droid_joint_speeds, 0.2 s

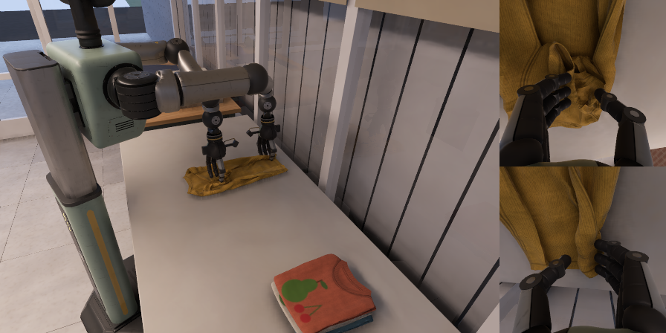R joints 91 16 -117 63 -74 9 67, 621 -201 33, -4 -14 -99, 33 93 -14, 36, tips 0 -28 145, 23 26 147, 0 26 147, -23 26 147. L joints 92 -14 -111 92 -58 2 -92, 349 -191 43, -6 -16 -98, -31 -94 17, 36, tips 0 28 145, 23 -26 147, 0 -26 147, -23 -26 147. Torso joints 740. Base. Camera -250 -1014 754, 57 61 -55, 74 -68 1

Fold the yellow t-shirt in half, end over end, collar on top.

[0.00, 0.07, 0.00, 0.07, 0.01, -0.03, 0.00, 0.71, 0.000, 0.000, 0.000, 0.000, 0.000, 0.000, 0.000, 0.000, 0.000, 0.000, 0.000, 0.000, -0.01, -0.08, 0.00, -0.11, 0.00, 0.04, -0.02, 0.71, 0.000, 0.000, 0.000, 0.000, 0.000, 0.000, 0.000, 0.000, 0.000, 0.000, 0.000, 0.000, 0.000, 0.000, 0.000, 0.00]
